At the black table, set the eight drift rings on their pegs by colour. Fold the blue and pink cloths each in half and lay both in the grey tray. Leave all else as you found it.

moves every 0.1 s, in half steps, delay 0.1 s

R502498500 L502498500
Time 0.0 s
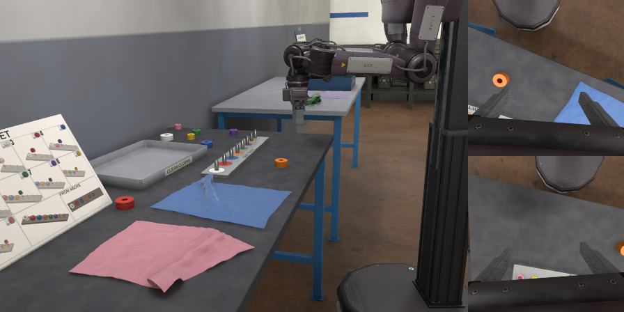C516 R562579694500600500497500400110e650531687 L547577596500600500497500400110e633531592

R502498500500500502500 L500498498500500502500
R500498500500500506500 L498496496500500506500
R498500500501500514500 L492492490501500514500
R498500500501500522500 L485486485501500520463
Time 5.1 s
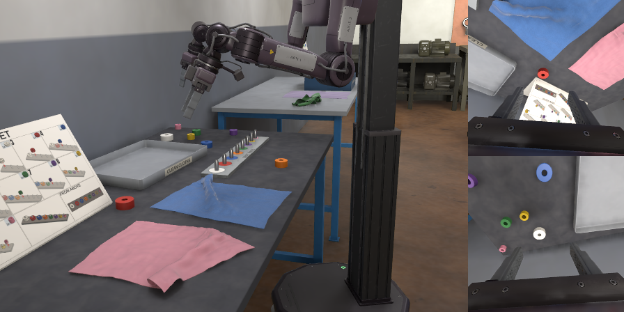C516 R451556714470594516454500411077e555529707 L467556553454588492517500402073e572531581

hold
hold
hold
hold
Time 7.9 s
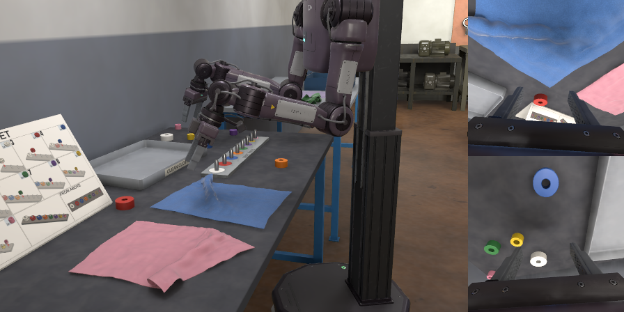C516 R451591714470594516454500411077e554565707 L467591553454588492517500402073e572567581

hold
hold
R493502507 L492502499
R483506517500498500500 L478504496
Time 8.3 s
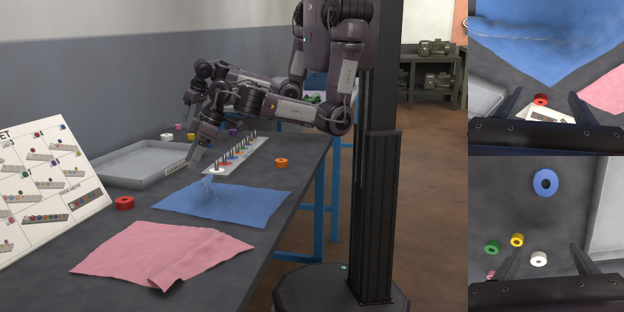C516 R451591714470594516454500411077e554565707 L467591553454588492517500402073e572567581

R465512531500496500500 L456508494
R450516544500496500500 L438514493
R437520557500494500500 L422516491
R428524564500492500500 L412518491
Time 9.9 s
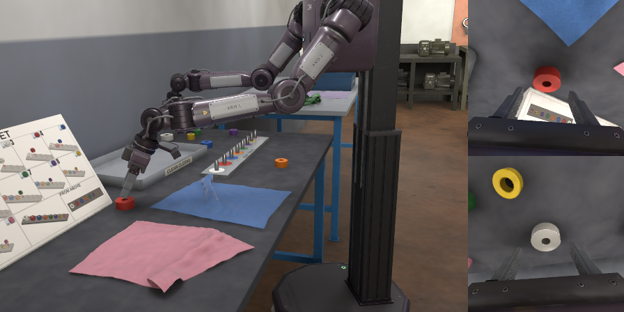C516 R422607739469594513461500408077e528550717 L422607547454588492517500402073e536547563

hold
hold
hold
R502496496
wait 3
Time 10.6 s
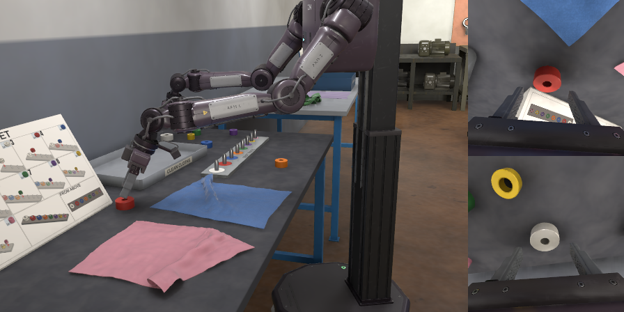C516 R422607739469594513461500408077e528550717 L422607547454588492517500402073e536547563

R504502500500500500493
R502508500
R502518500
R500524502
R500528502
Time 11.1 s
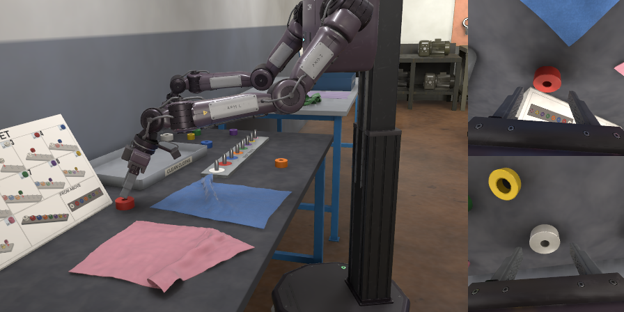C516 R422609739469594513461500408077e528550717 L422607547454588492517500402073e536547563

R502528502
R502520500
R502510500
hold
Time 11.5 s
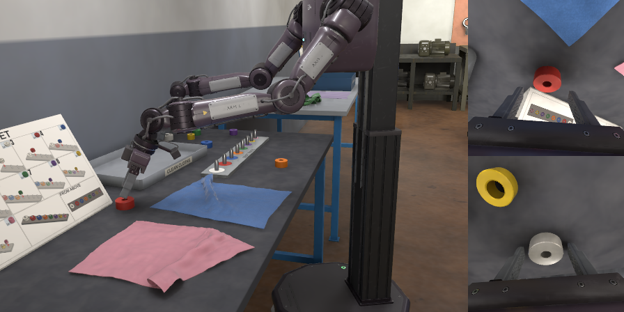C516 R421616739469594513461500408070e527549717 L422607547454588492517500402073e536547563

hold
R502498498500500502460
R502498498500500502460
R504498498500500500460
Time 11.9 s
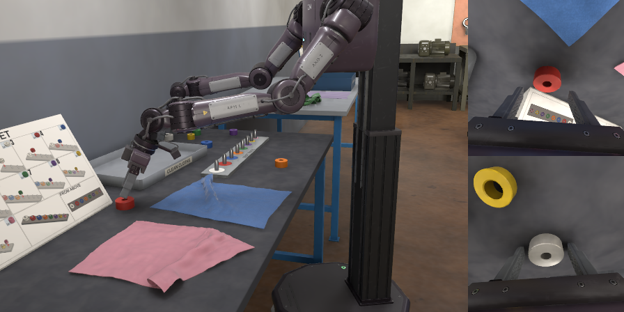C516 R421616739469594513461500408070e527549717 L422607547454588492517500402073e536547563

hold
R502498498500500500460
R502498498500500500490
R502496498500500500490
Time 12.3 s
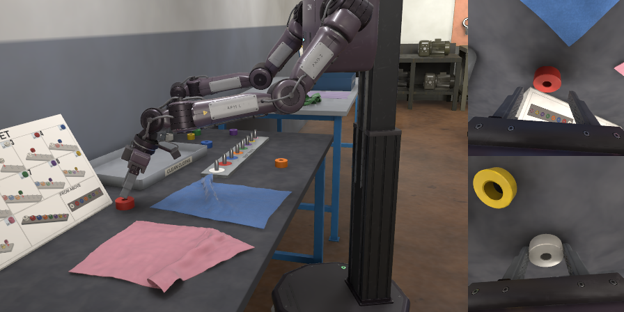C516 R421616739468594513461500408054e527549717 L422607547454588492517500402073e536547563

R504486496500498500490
R504472494
R509454489
R514440479500498500500
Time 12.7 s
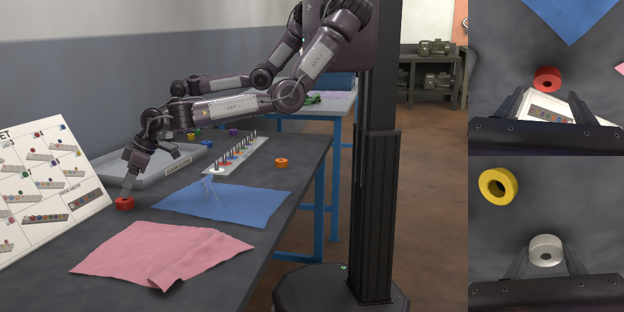C516 R421614739468594513462500408054e528550717 L421607547454588492517500402073e536547563

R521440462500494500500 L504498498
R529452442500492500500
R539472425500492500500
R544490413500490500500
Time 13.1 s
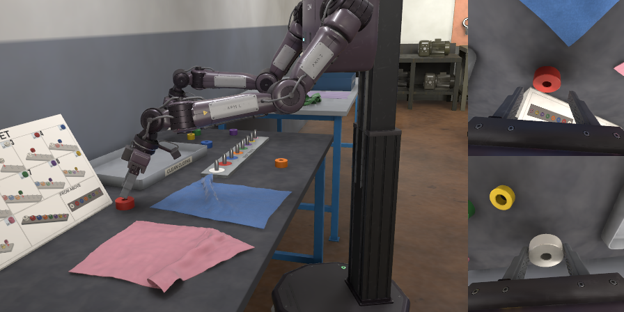C516 R425602731468594512465500406054e533555714 L422607547454588492517500402073e536547563

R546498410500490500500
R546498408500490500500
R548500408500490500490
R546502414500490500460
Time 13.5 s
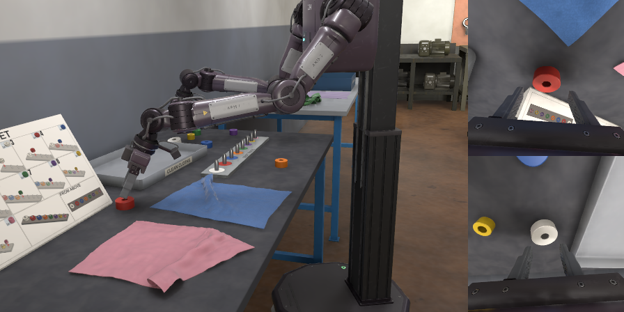C516 R435600711467594510472500404044e543561708 L422607547454588492517500402073e536547563

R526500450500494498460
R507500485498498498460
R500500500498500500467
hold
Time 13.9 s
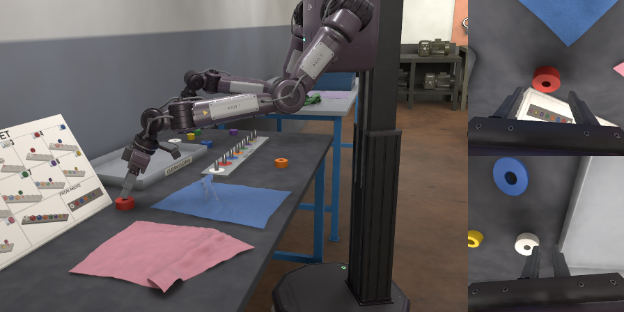C516 R441601699467594508477500403019e548563706 L422607547454588492517500402073e536547563

hold
R502500504500500500540
R497504510500500500540
R490508519500500500540
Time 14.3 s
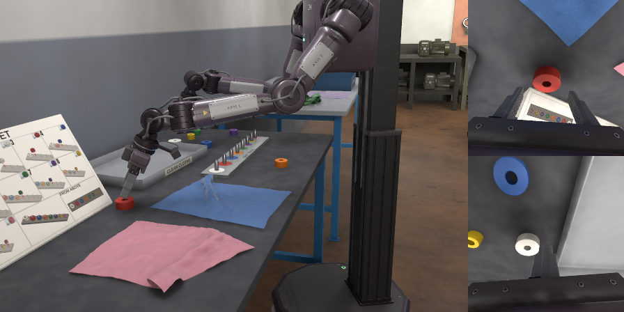C516 R441601699467594508477500403000e548563706 L422607547454588492517500402073e536547563

R487512529500500500540
R485514535500498500540
R483516539500498502540
R483514537500500502540
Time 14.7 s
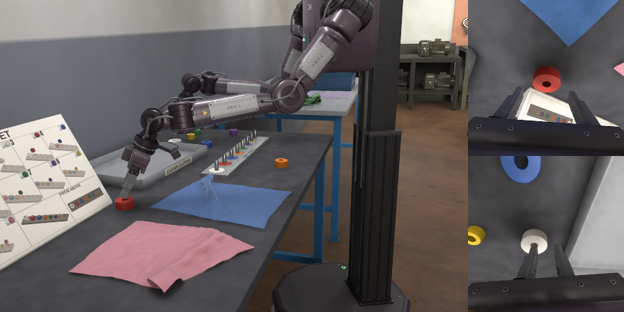C516 R437604706467594508478500403034e545562707 L422607547454588492517500402073e536547563

R485512531500500500537
R490508521
R495504512
hold
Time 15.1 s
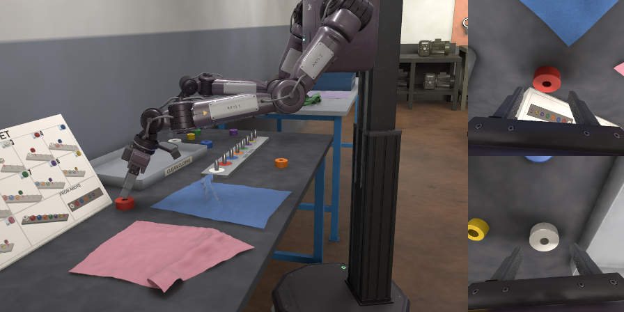C516 R434607712467594508478500403078e542561709 L422607547454588492517500402073e536547563

R502498502
hold
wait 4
R504498502
hold
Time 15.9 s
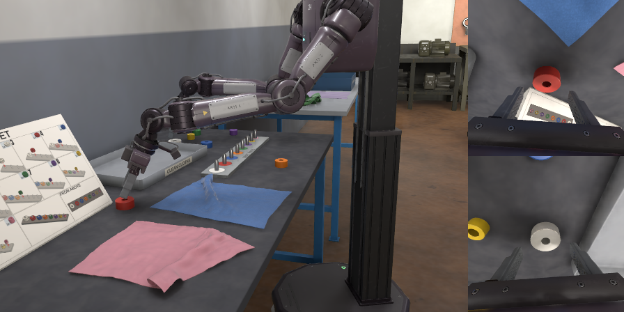C516 R434608712467594508478500403078e542560709 L422607547454588492517500402073e536547563

hold
hold
R502504498500498500493
R502508498
R500516500
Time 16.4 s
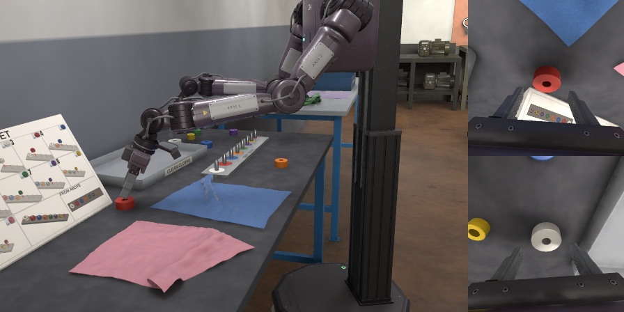C516 R434608712467594508478500402078e542560709 L422607547454588492517500402073e536547563

R500524502
R502526502
R502524502
R502518500
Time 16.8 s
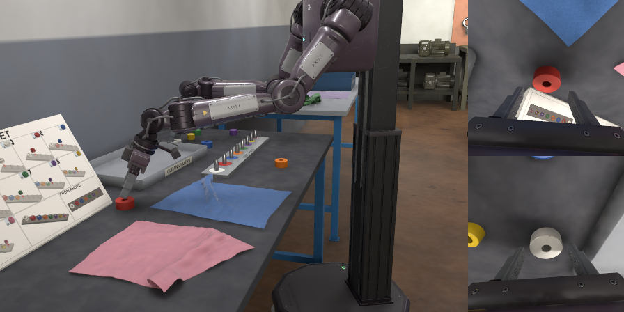C516 R434613712467594507478500402071e542560710 L422607547454588492517500402073e536547563

R502510500
R502504500
hold
hold
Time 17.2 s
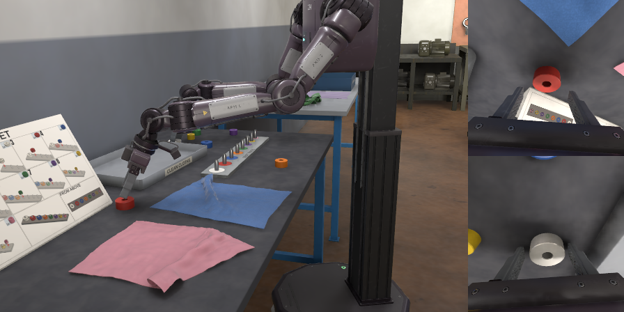C516 R434616713467594508478500402071e542560710 L422607547454588492517500402073e536547563

R502498498500500500460
R502498498500500500460
R502498500500500502460
hold
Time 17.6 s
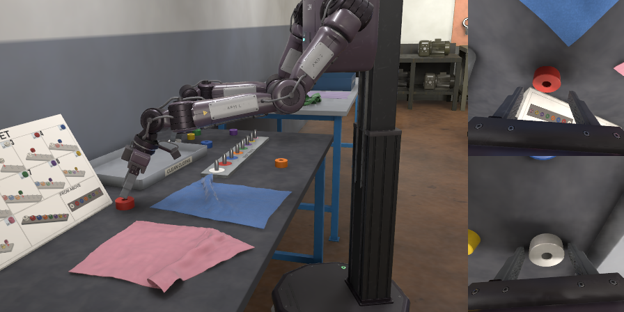C516 R433616712467594508478500402070e542560710 L422607547454588492517500402073e536547563

R502498500500500500460
R502498500500500500490
R502496500500500500490
R504486498500500500490
R504472494
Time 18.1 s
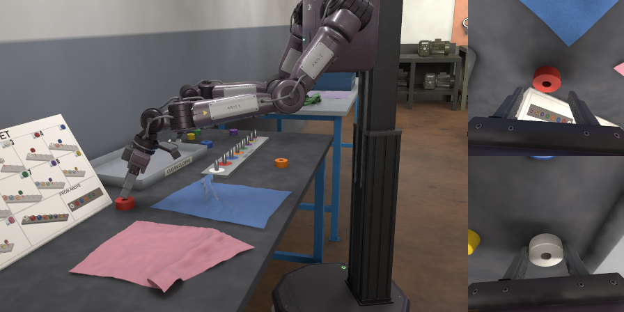C516 R434616713466594508478500402054e542560710 L422607547454588492517500402073e536547563

R509454487
R514440477500498500500
R524442460500496500500
R531454440500494500500
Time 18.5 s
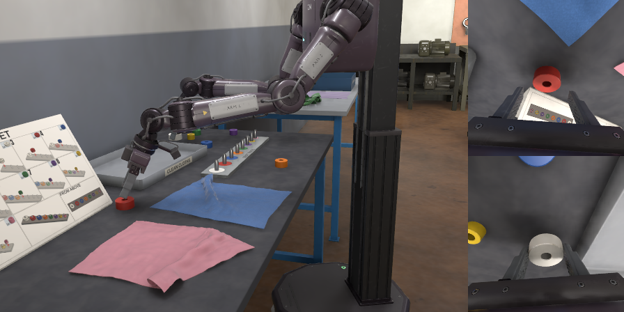C516 R435607710466594507479500402054e544561708 L422607547454588492517500402073e536547563

R541472423500492500500
R546490412500492500500
R548498406500490500500
R550500404500490500500
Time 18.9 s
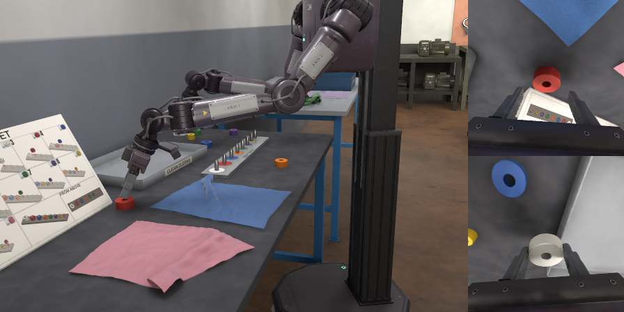C516 R443601693466594506484500401054e550564704 L422607547454588492517500402073e536547563

R550500406500490498500
R550500406498490500500
R550500404498492500500
R548500406500492500500
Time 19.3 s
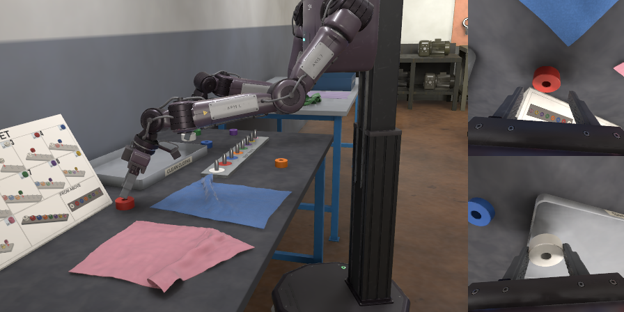C516 R454601671466594503492500400054e555565704 L422607547454588492517500402073e536547563

R548498406500490500500
R550498406498490500500
R550500404498490500500
R550500404500490500500
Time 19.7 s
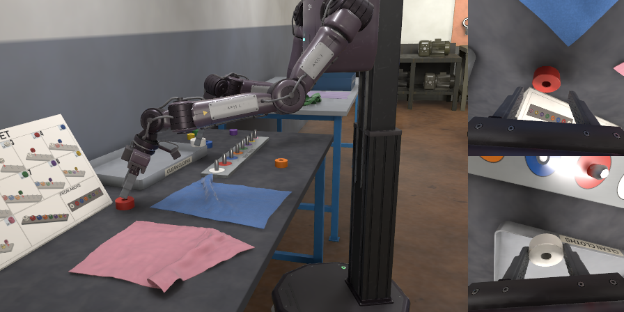C516 R465601650465594500499500400054e555565704 L422607547454588492517500402073e536547563

R550498406500490500500
R548498408500490500500
R543498415498492500500
R538500429498494500500
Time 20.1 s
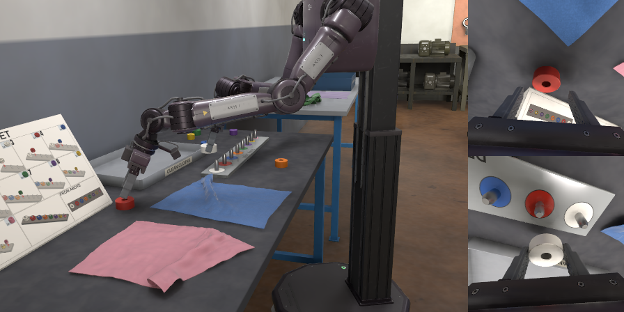C516 R476601628465594498506501400054e549564701 L422607547454588492517500402073e536547563

R528500452500494500500
R516498473
R509498489
R504498498
